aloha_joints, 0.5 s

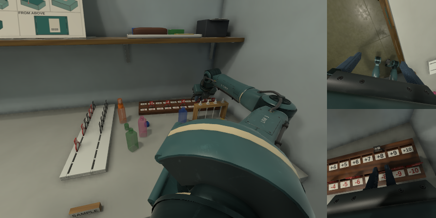R joints 99 119 -91 71 -103 60 13, 169 -847 59, 30 -49 -82, -86 -51 -1, 19. L joints 129 25 -113 69 124 -98 39, 520 169 247, 0 0 -100, 0 -100 0, 110. Torso joints 253. Base. Head -67 29. Camera 65 -83 407, 34 -80 -49, -92 -39 0
[2.244, 0.436, -1.976, 1.205, 2.162, -1.711, 0.686, 1.00, 1.724, 2.072, -1.594, 1.243, -1.803, 1.054, 0.234, 0.18, 0.253, 0.000, 0.000, 0.000, -1.166, 0.509]

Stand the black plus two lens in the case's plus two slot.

[2.244, 0.437, -1.976, 1.205, 2.162, -1.711, 0.686, 1.00, 1.724, 2.072, -1.595, 1.243, -1.803, 1.054, 0.234, 0.31, 0.253, 0.000, 0.000, 0.000, -1.166, 0.509]
